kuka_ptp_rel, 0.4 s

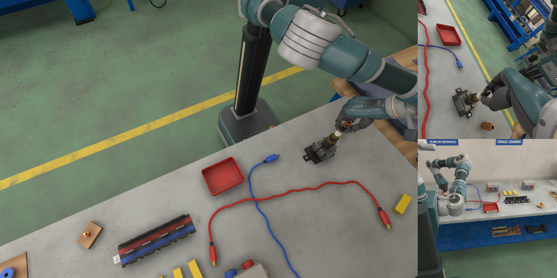R joints 109 14 -119 73 -55 110 16, 517 -77 1005, 0 0 -100, -81 -58 0, 1, tips 15 35 124, 16 57 125, 7 44 63, -10 42 57, -22 41 51. Torso joints 681. Base. Camera 667 -576 1608, -43 16 -89, 41 91 -3

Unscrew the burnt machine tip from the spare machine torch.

PTP_REL {A1 4.99, A2 1.54, A3 -0.25, A4 18.23, A5 -21.70, A6 -5.88, A7 -31.54}
GRIP(0.0)
